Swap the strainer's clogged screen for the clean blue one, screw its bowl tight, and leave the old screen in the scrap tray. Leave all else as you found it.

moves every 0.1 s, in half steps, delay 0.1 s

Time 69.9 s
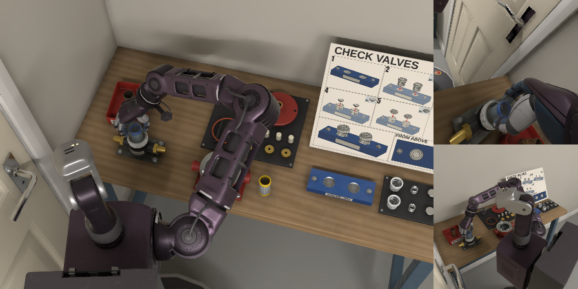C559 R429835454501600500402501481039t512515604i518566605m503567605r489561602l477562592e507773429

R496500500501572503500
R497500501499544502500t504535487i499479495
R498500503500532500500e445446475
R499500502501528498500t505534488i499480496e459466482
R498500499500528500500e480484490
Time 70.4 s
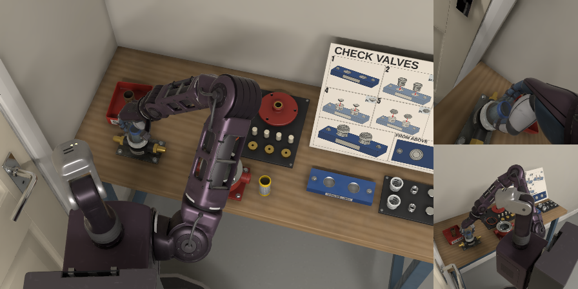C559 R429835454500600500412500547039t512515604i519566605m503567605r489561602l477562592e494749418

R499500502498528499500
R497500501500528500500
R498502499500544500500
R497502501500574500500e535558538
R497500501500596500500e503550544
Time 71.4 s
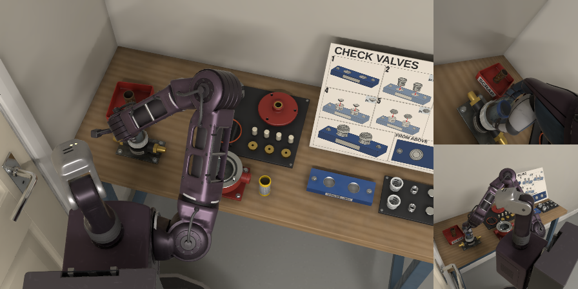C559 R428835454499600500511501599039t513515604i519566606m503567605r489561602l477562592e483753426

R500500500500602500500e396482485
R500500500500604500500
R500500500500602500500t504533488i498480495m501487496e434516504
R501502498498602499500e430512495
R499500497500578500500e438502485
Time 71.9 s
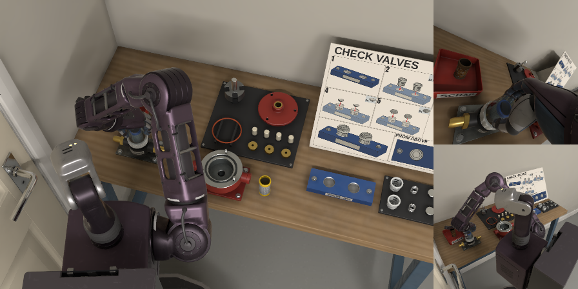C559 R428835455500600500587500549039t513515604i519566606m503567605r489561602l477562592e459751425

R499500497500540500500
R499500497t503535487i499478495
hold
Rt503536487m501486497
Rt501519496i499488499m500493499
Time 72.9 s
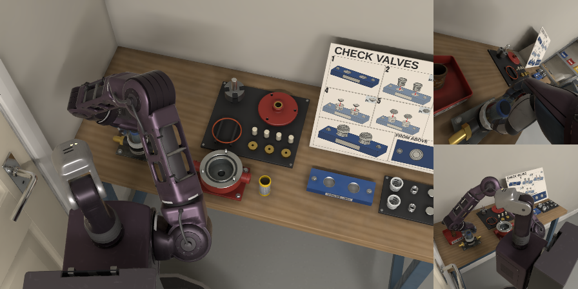C559 R428835455500600500598500518044t515512605i518570606m503569605r489563602l477564592e452751423

R501498498500406500500t498495500i500502500m500502500
R501498498502396501500t499500500i500497500m500497500
R498498496502394501500e562478487
R498498496500396500500m500498500e586498502
R499498497500398500500
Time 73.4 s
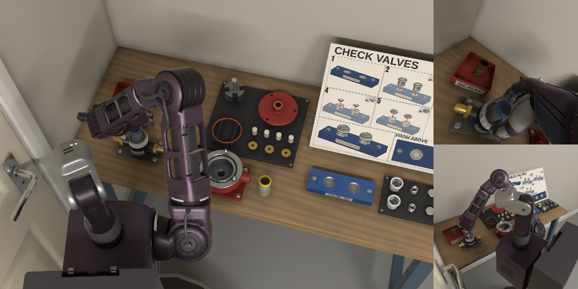C559 R428835454500600500547500589054t513505605i518572606m503572605r489572602l477574592e467749424

R502500501500396500500
R502500501500396500500
R501500498499396502500t499501500e611544496
R501500498499402502500
R502500501499412502500
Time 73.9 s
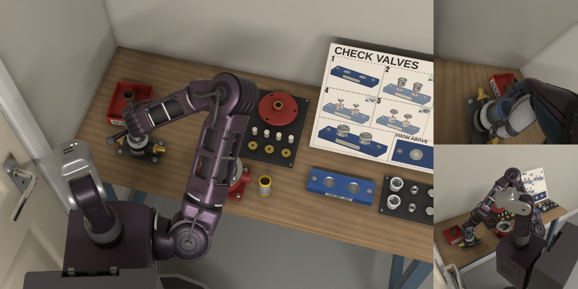C559 R428835454501600500463501593054t513506605i518572606m503572605r489572602l477574592e494755424

R499500502500420500500
R496498502502428501500e532526501
R498498503501434503500e546564517
R501500503499434502500
R501500503500426500500
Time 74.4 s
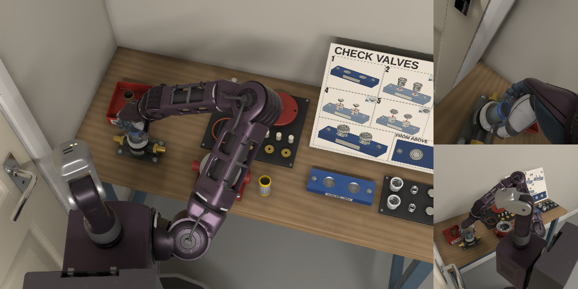C559 R429835454500600500408500540053t512506605i518572606m503572605r489572602l477574592e507764424

R498500499501414498500
R498500499500404500500
R498500499500398500500e463562541
R497502501500396500500
R496500500500394500500e426516539
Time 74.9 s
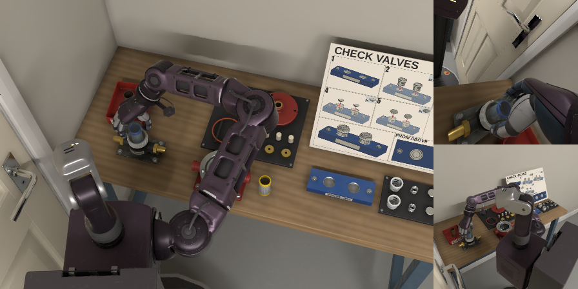C559 R429835455500600500408500460053t512506605i518572606m503572605r489572602l477574592e507785433

R497500498500412500500e432488526
R497500498501454498500
R499500497501486498500
hold
hold
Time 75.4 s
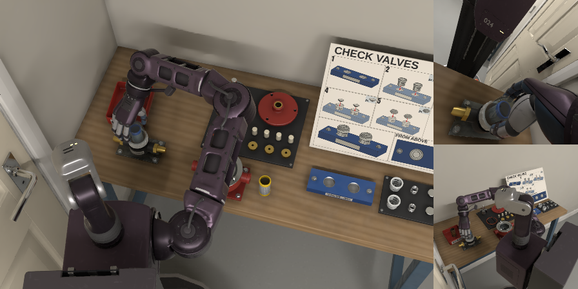C559 R429835455500600499439499421053t512506605i518572606m503572605r489572602l477574592e495786439

Rt500510500i500490500m500489500r500489500l500489500
R497500498501504498500t500511500i500489500m500488500r500488500l500488500
R498500499501508498500t500511500i500489500m500489500l500490500
R500498500500516500500t501505499i500499499m500500499r500499500l500499500
R500500500500548500500t502521496i499492498m500497498l500502500e537486483
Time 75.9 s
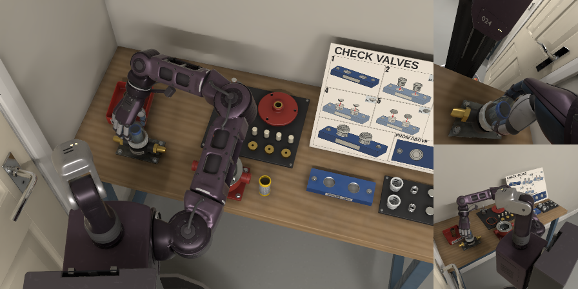C559 R429835455500600500436500423042t512511605i518566606m503566606r489561602l477563592e495786438

R500500500501584498500t504534489i499484496m500492497
R499500497503602499500t504535488i499481496m500490497e564460457
R498500496502606501500t504536487i499476495m501485497r500497500l500497500
R495498497499604502500i499476494l500496500e525420452
R494500499499598502500
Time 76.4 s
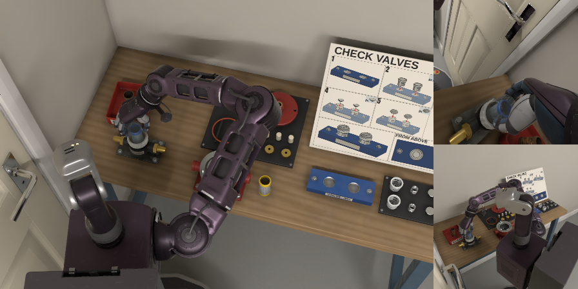C559 R429835455501600500400501492039t512515604i519567605m503567605r489562602l477563592e508778430

R497500498500574500500t504536486
R497498498500548500500
R496500500500534500500t505534487i498479495
R497500501500530500500t506533488
R498498499500530500500t506533489m500487497e442444476
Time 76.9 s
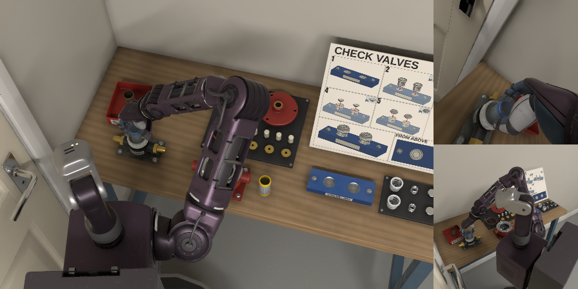C559 R429835454500600500410500544039t511515604i519566605m504566606r489560602l477561592e499754421

R497500498500530500500e465468485
R498500496498530499500t504532489
R498502496498552499500i498480496e536538522
R497500498500582500500e543566541
R497498501502600501500e503550542
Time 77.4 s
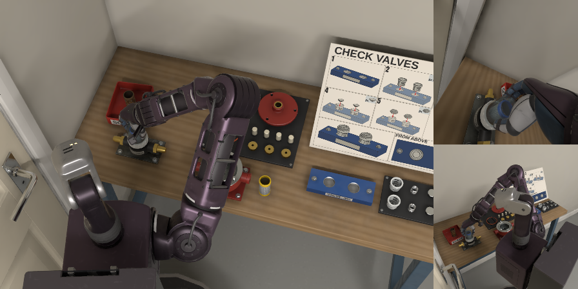C559 R429835454500600499433501574039t511515604i519566605m503567606r489560602l477561592e495750419

R497500501501606498500
R496500500501608498500
R496500500500608500500e401482512
R497500501500606500500e396478501
R498500499498604499500e391476489
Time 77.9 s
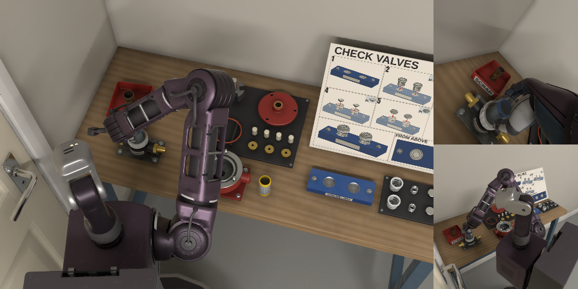C559 R428835454499600500522500598039t512515604i519567605m503566606r489560602l477561592e482753426

R497500501498606499500t505532490e396482485
R497500501500606500500e423508502
R500500500500606500500e434516504
R500500500498604499500e426506490
R497498501500574500500e440500484
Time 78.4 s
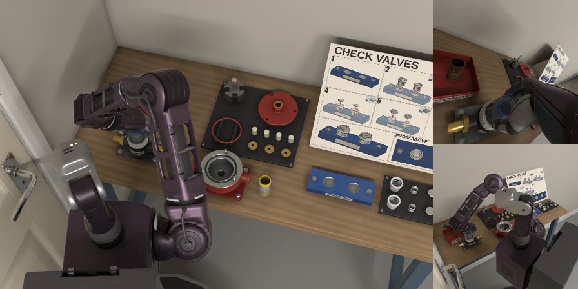C559 R428835455500600500588500547039t513514604i518566605m503566606r489560602l477561592e459752425

R496498500500532500500t504531491i498482496m501489497
Rt504530491i498481496
R498500499
Rt503527493i499483497m501489497
Rt501513498i500492499m501495499
R498500499500498500500t500499500i500501500m500501500
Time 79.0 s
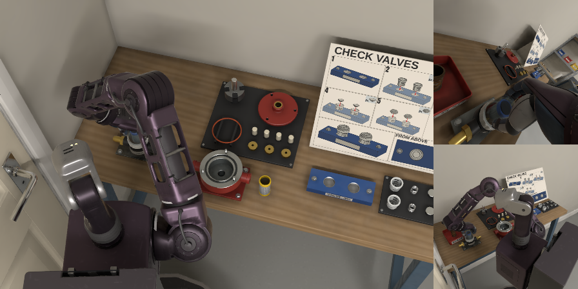C559 R428835455500600500599500515040t513514605i518567606m503566606r489560602l477561592e451752423

R498500499500494500500t500498500i500503500m500503500r500503500l500503500
R498500499500490500500t500496500i500504500m500504500r500505500l500505500
R499500497500462500500t500490500i500508500m500508500r500512500l500511500e533500511
R499500497500426500500t500492500l501509500e565504521
R501498498500402500500t500496500i500501500m500502500e567490506
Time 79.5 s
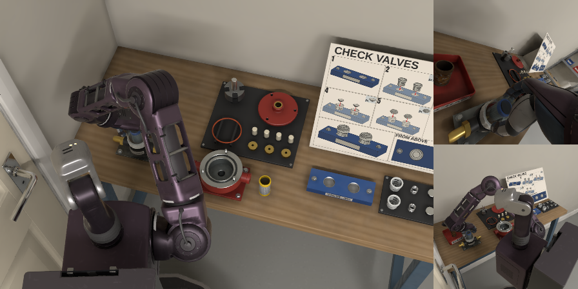C559 R428835455500600500594500535054t513507605i518573606m503573606r489568602l476569592e453752424

R501498498500394500500t500501500l501502500e561478488
R498498496500394500500l500502500
R498500496499396502500m501498500e594504504
R501500498499396502500
R503500499500396500500
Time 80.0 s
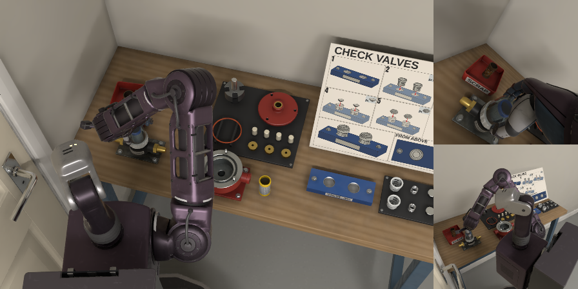C559 R428835454500600499525500597054t513506605i518573606m503573606r489572602l477574592e473750424

R501500498500396500500
R500500500499398502500e608542496
R500500500499404502500
R502500501499416502500
R500500500499422502500
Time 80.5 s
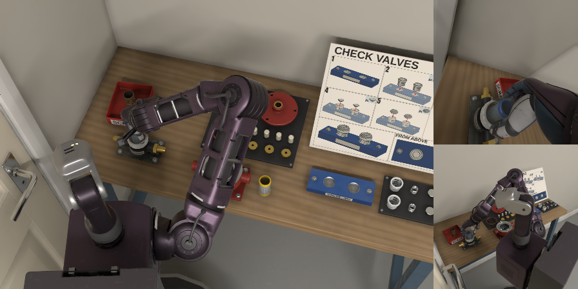C559 R429835454501600500438501579054t513506605i518573606m504572606r489572602l477574592e499757424

R498498503502430501500e532526501
R497498505502434501500e549570519
R501500503500436500500e551598527
R502500501500426500500
R500500500500414500500
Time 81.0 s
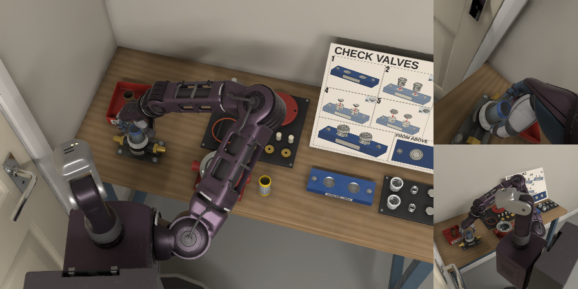C559 R429835455500600500404500527054t513506605i518573606m504572606r489572602l477574592e509770426

R497500498500404500500
R497502498500396500500e458558542
R498502499500394500500
R497500501500394500500e425512538
R496500500500418500500e432488526
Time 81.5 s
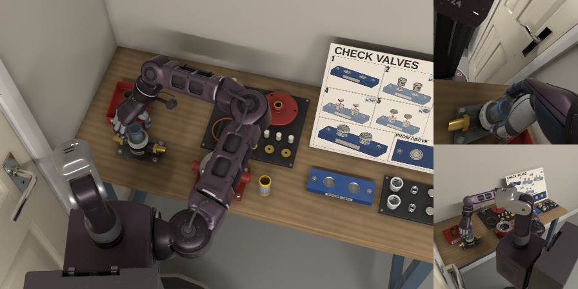C559 R429835455500600500419500441054t513506605i518573606m504572606r489572602l477574592e504788435

R497498498501458498500
hold
hold
hold
R497500498500502500500t500511500i500490500m500488500r500488500l500489500e502490497
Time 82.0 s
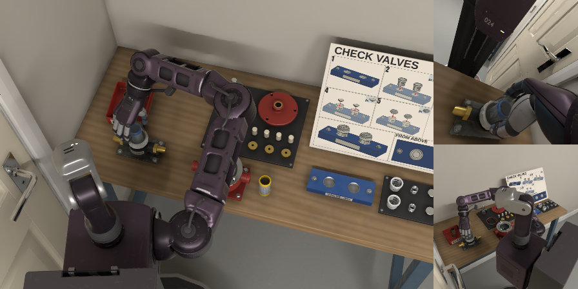C559 R429835455500600500439500421054t513506605i518573606m504572606r489572602l477574592e495787439

R497500498500504500500e499486497
R498500499500508500500t500511499i500490499m500492499r500493500l500490499e505490496
R498500499501516498500t500505499i499499499m500498498r501499500l500499499
R500500500501548498500t501520496i499492498m500494497
R500500500502584501500t503533490i499484497m500490497e560474467
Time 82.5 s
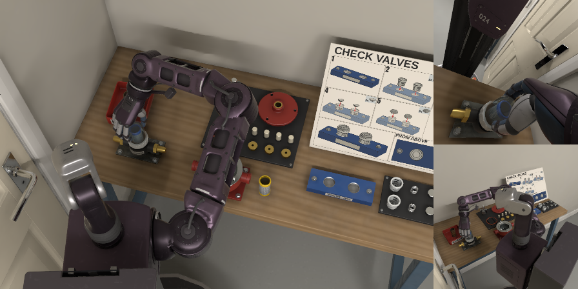C559 R429836455501600500431500428042t513512605i518567605m504566606r489562602l477563591e496785438

R498498499502602501500t503536488i499481496m500488497
R497498498500604500500t503536487i499478495m500484496r500497500l500498500
R497498498500604500500i499477495r500496500l500496500e521420454
R495498497502598501500
R497498498502574501500e458390458
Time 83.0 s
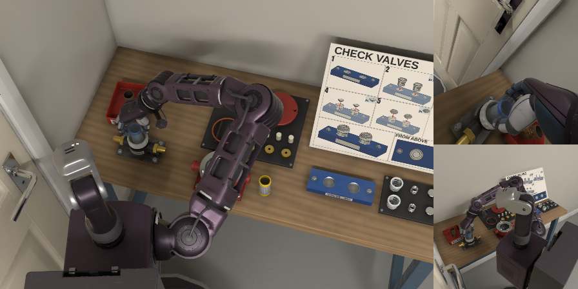C559 R429836455501600500401501510039t513515604i519567605m503566605r490560602l477562591e508772428

R497498498499548502500
R496498500499534502500
R497498501500530500500t504531490i499482496m501486497e439438474
R498498499501530498500t503525494i499486498m501488498e453458480
R498500499499530497500t503523494m501489498e479480489
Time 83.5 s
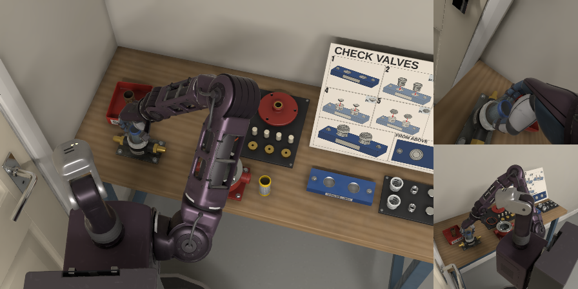C559 R429836454500600500413500549039t512514605i519566605m503566606r490559602l477560591e494750419

R498500499498530499500t503525493i498485497m500488497e510508504
R498502496500550500500e538540521
R497500498502576501500t503523494i499485497e542562538
R497500501502594501500t504529491i499482496m501486496r500496499e505550541
R497500501500602500500t505534488i499479495m501485496r500495499
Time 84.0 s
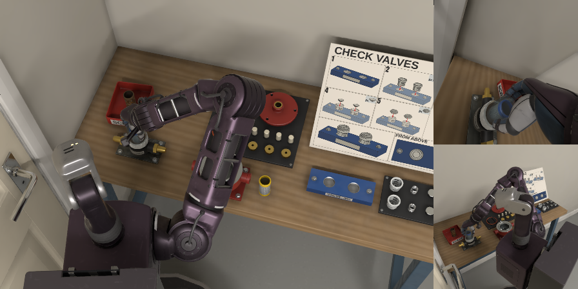C559 R429836454500600500445500583040t513514604i518567605m503566606r490559602l477560591e497754422

R496498500500606500500t504537486i499478495m501485496
R497500498500606500500t503537486r500499500e401478512
R498500499500604500500r500501500e393474502
R497500501499604497500t503536487i499479495e391476494
R498500499499606497500t502534488i499480495m501486496e392478485
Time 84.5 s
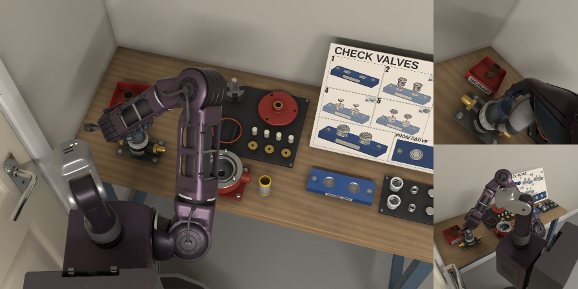C559 R428836455500600500536500593039t514514604i518566605m503566606r490557602l477560591e478753427

R497498501500606500500t502533489i499481496r500498500
R497500501500608500500t502531490i499482496m501487497e429512501
R498500499500606500500t503530491e428508491
R498498499500582500500r500501500e437500484
R498498499500540500500t503529491i498483497
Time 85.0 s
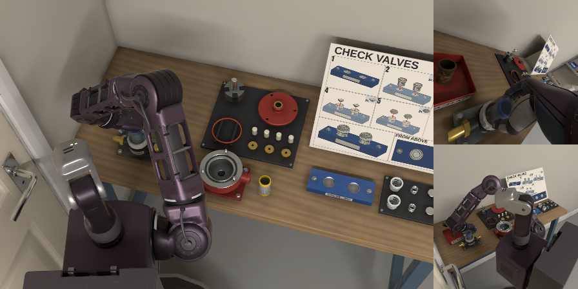C559 R428836455500600500597500524039t512514604i518566605m503566606r489557602l477560591e455752425

hold
Rt503525493i499485497m500488497r500499500
Rt502521495i499487498m500489497
Rt501511498i499493499m500494499
R498498499500498500500t499500500i499500500m501500500r500501500
R498500499500494500500t500498500i500502500m501502500r500503500l500502500
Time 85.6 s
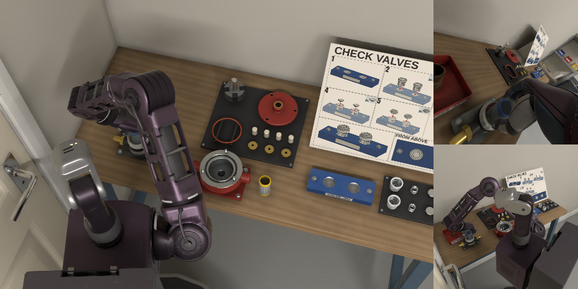C559 R428836455500600500599500515041t513513604i518567605m503566606r489557602l477560591e451752424

R497500498500492500500t500497500i500504500m501504500r500505500l500505500
R499500497500470500500t500490500i500509500m500508500r500512500l500513500e525502506
R499500497500432500500t500492500i500509500m500508499r500512500l500510501e558504517
R501500498500406500500t500496500i500504500m500504499
R501498498502396501500i500497500m500499499l500502500e559478492
